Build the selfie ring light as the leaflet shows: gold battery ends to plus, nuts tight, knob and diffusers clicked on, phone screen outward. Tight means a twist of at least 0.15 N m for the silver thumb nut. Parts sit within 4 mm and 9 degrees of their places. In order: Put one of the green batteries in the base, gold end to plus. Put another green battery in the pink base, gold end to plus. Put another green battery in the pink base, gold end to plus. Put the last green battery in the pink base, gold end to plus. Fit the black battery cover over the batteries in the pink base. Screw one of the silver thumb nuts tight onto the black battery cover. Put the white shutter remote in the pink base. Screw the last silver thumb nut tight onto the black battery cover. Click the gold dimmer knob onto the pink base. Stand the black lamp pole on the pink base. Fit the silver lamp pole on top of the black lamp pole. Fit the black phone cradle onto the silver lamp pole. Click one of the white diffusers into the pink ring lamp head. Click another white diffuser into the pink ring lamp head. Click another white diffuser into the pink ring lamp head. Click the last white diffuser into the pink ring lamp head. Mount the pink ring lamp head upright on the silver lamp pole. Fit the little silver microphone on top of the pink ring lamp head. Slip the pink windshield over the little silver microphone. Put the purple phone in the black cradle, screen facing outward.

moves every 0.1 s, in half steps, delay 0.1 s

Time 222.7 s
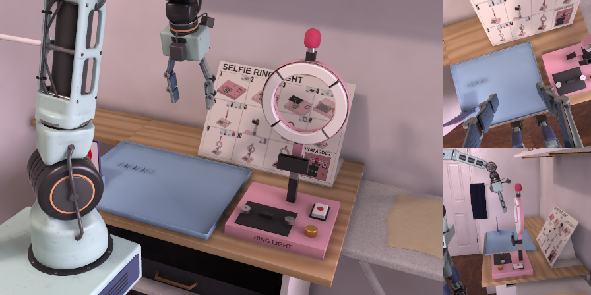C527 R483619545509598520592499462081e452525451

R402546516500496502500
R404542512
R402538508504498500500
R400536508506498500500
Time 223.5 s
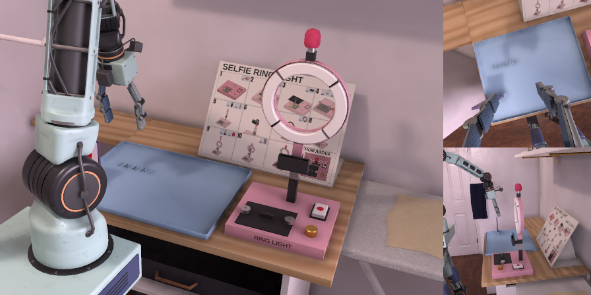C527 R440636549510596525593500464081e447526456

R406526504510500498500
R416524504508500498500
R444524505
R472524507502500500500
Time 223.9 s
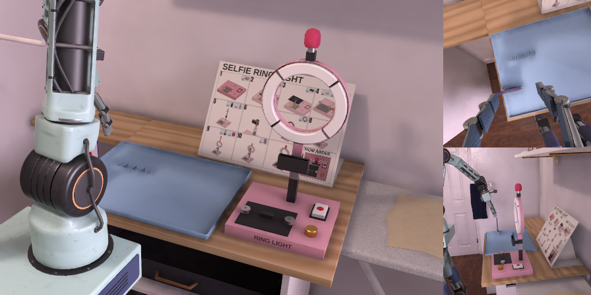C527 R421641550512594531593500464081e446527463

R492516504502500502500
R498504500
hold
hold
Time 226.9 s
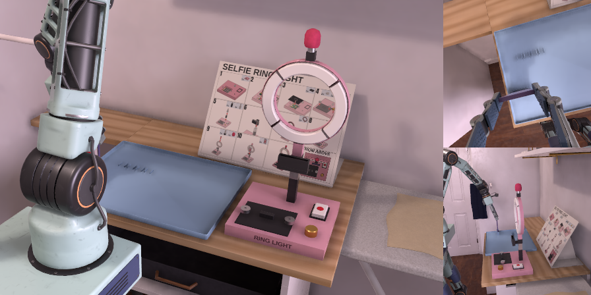C527 R420647554511594532593501464066e448530470

R538456495
R568456492
R590454488
R598452488
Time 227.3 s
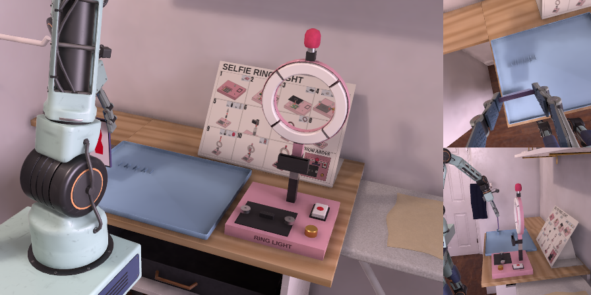C527 R433637553511594532593501464066e447526458

R600454486500500498500
R600456486
R600454486
R602454486
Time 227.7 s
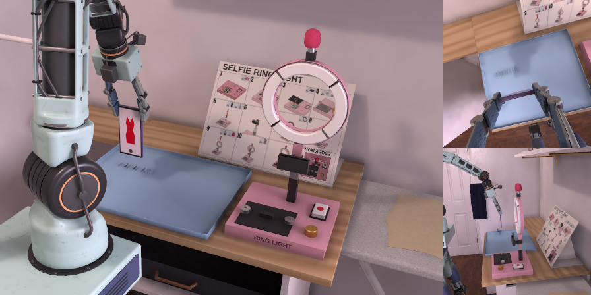C527 R455627550511594532593501464066e442524447

R600458484
R600462482
R603462478
R603466476
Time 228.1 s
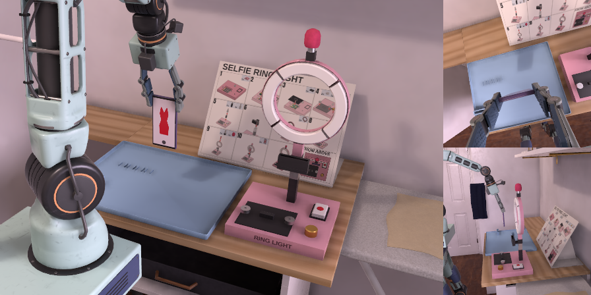C527 R477618546511594532594501465066e441524445

R603470472
R603472470
R605476466
R605480464
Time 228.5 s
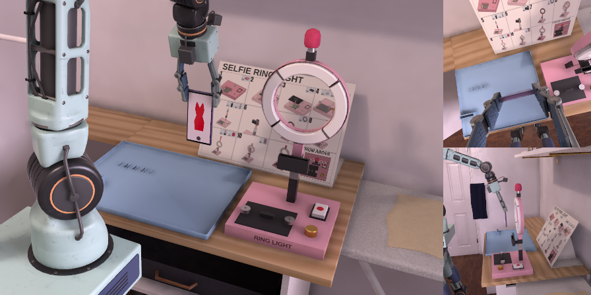C527 R499612540511594532594501465066e445524445

R603482462
R603484460
R603488458
R601490458e550508501
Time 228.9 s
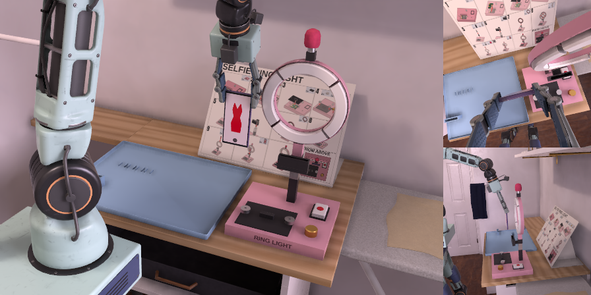C527 R521609531511594532594501465066e453525447

R601488458
R599488458
R593494470
R584500484
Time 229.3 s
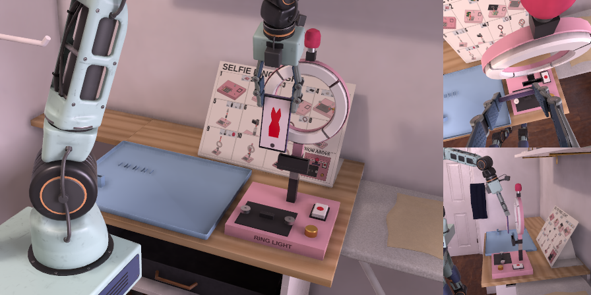C527 R543607523511594532594501465066e466528447

R558506505
R530508521
R508504518
R502500506
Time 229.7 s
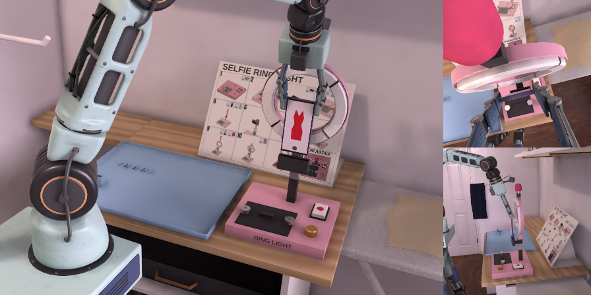C527 R551608525512594532593500464066e474531449

hold
hold
R498514500
R498526500
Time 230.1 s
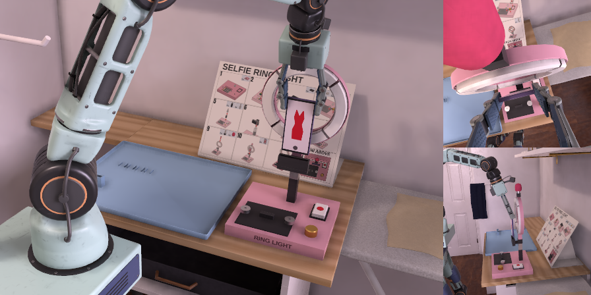C527 R551609525512594532593500464066e474531449

R500528500
R500522500
R498520500
R498520500
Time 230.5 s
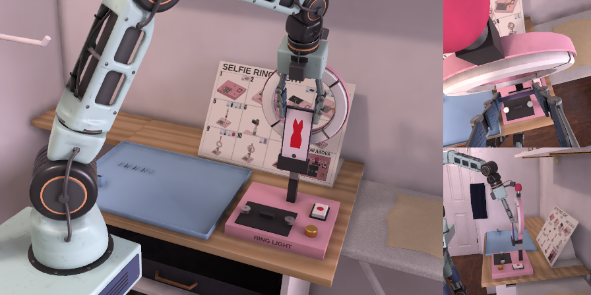C527 R551615525512594532593500464066e475531449

R500520500
R500516500
R500508498
R500502498
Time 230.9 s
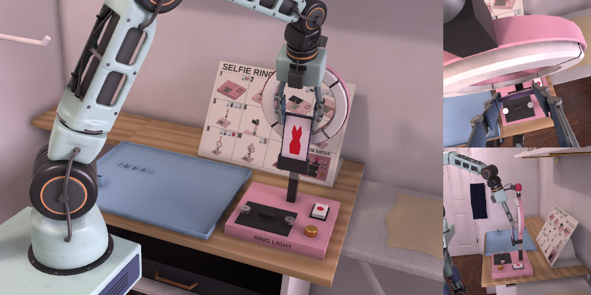C527 R551618525512594532593500464066e475531450

hold
hold
R500500500500500500515
hold
hold
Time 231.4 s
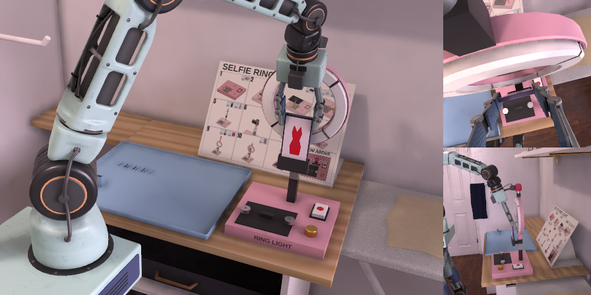C527 R551618525512594532593500464072e475531450

hold
hold
hold
hold
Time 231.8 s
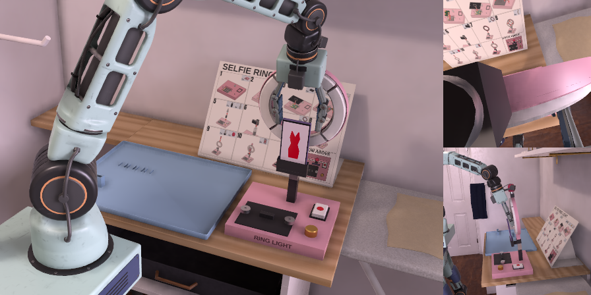C527 R551618525512594533593500464081e475531450

hold
R494500490508500496500
R491500478518500494500
R487498464528500491500
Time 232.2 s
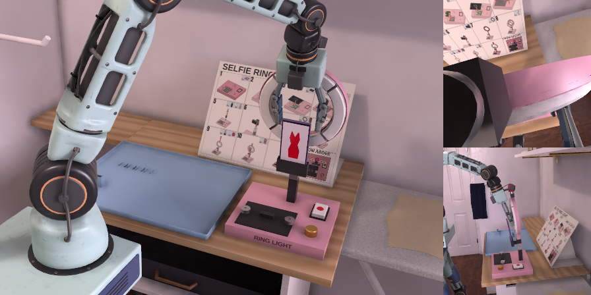C527 R551619524514592536593500464081e472530447

R485498456534500487500
R483500454536500487500
R483500456534500489500
R489502466526500491500
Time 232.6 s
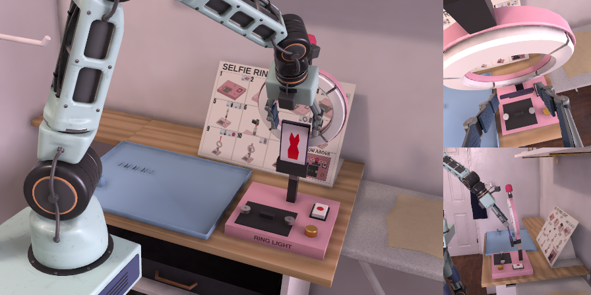C527 R547618514522579558593501464081e459526439

R495500478518500492460
R496498490510500496460
R500498496504500500460
R500500500500500500460
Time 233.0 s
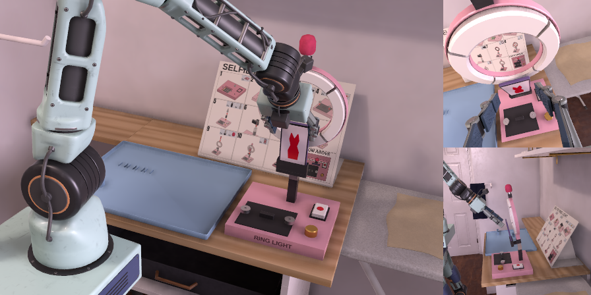C527 R546618509526570567593500464065e456525438

R500500502498500500472
R500500502
hold
hold
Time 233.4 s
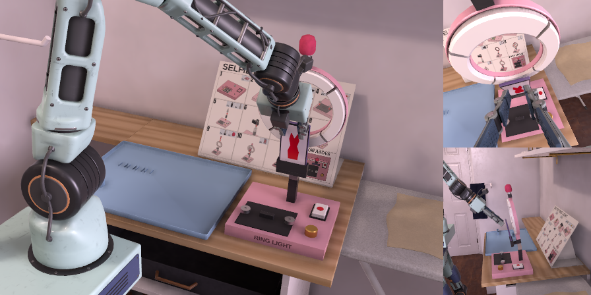C527 R546618510526571566593500464030e456525438

R500500502
R504500512
R509500526
R513500536
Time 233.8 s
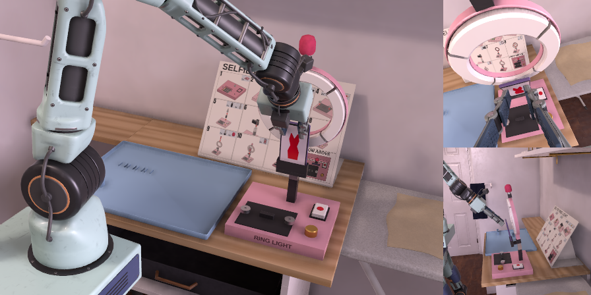C527 R547618511526571566593500464030e458525439

R515500540
R515498538
R517496538
R519494536
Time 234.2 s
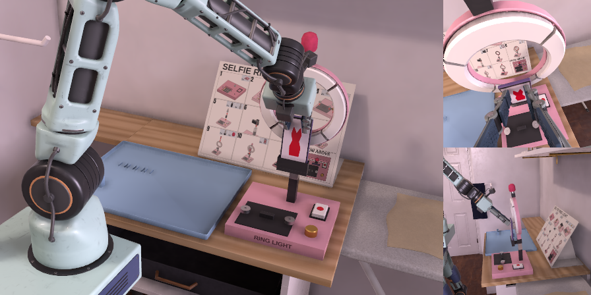C527 R550618520525571566593500464030e464527439

R521494534
R521494528
R518498520
R504500504
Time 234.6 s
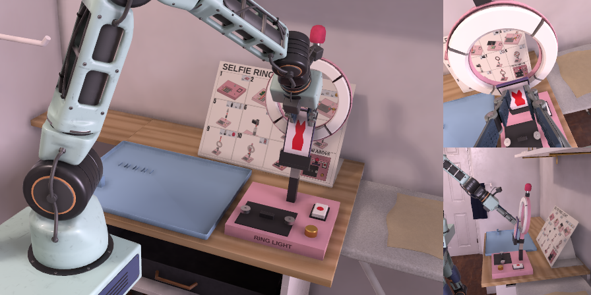C527 R554617527525571566593500464031e469528441

R490502488
R482502482
R482502482
R486504484
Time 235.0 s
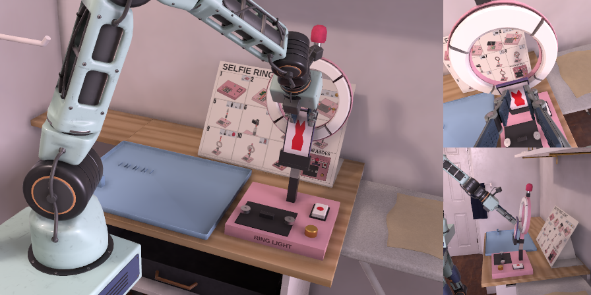C527 R552617524526571566593500464030e466527440

R490504488
R494502490
R496502492
R498502492
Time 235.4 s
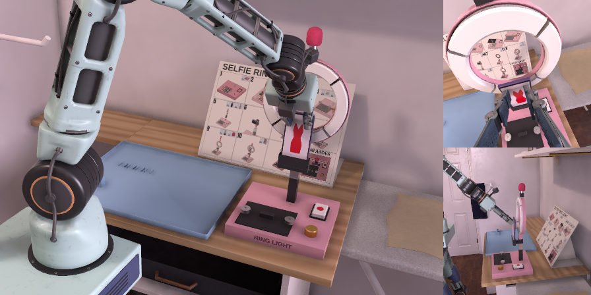C527 R550618522526571566593500464030e464527439

R498502494
R498502494
R498502494
R498502496
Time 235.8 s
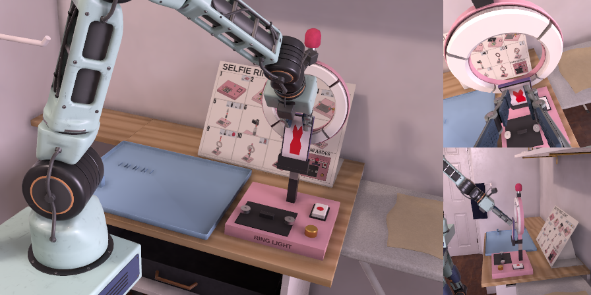C527 R550618520526571566593500464030e463526439

R498500496
R498500496
R498500496
R498500496
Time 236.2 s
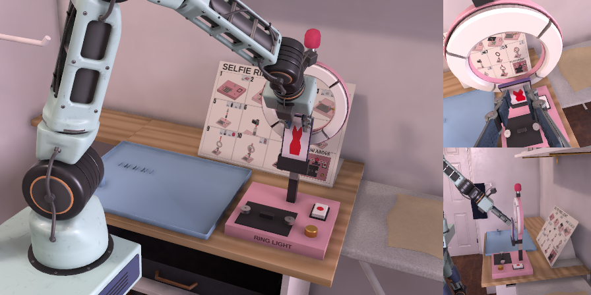C527 R550618519526571566593500464030e462526439

R498500494
R498500494
R498500496
R498500496
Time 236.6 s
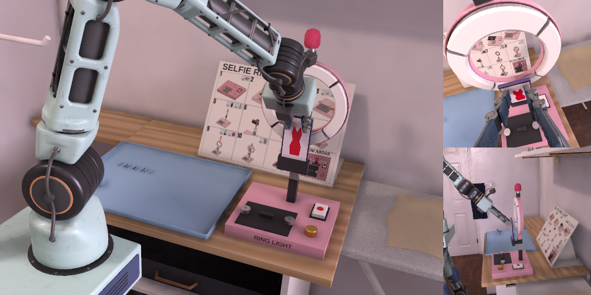C527 R549618518526571566593500464030e462526439

R498500492
R492500482
R489500470
R487500466
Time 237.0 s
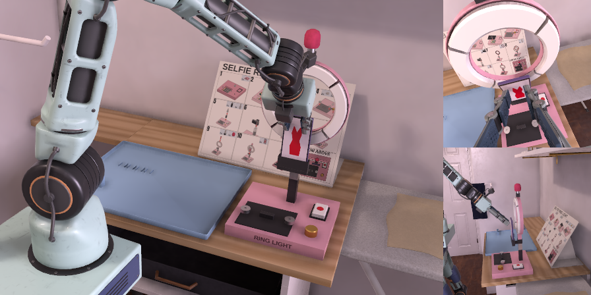C527 R548618515526571566593500464030e459525439

R489500468
R494500480
hold
hold
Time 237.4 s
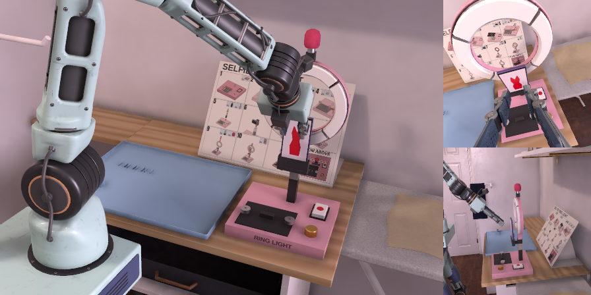C527 R546618510526570566593500464030e456525439

hold
R494496488
R489492472500500500540
R483488458500500500540
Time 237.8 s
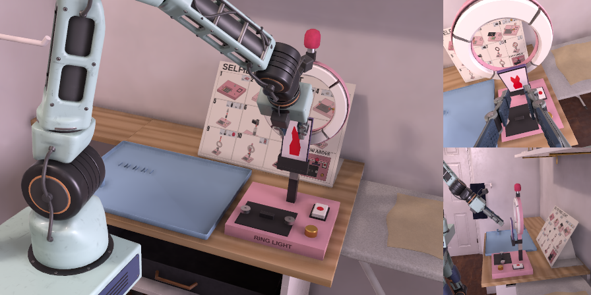C527 R545618508526571566593500464030e454525439

R481486450500500500540
R479488448500498500540
R481486446500498500540
R485490458500500502540
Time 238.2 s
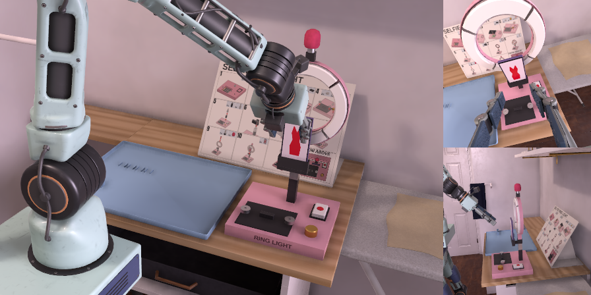C527 R541615497526570566593500464070e446524440

R489492472500500502533
R494498486
hold
hold
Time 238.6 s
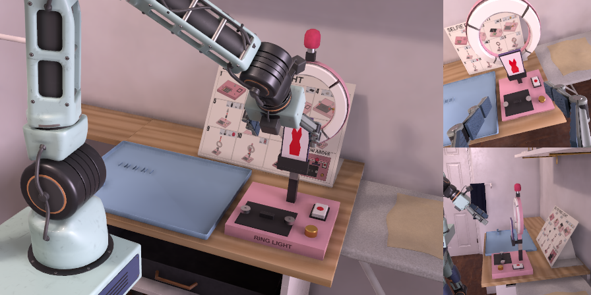C527 R539613492525570567593500464110e443524440

hold
hold
hold
hold
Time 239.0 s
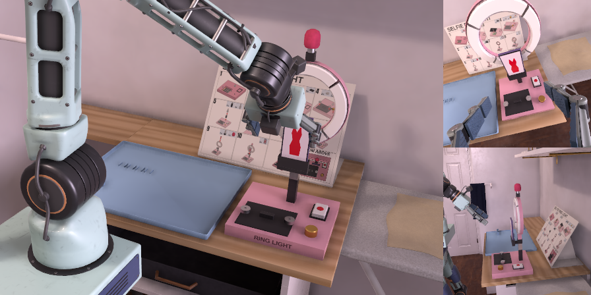C527 R539613492525570566593500464110e444524440

hold
hold
hold
hold
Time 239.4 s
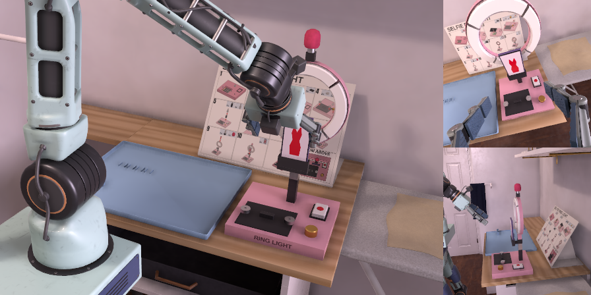C527 R539613492525570566593500464110e444524440

done
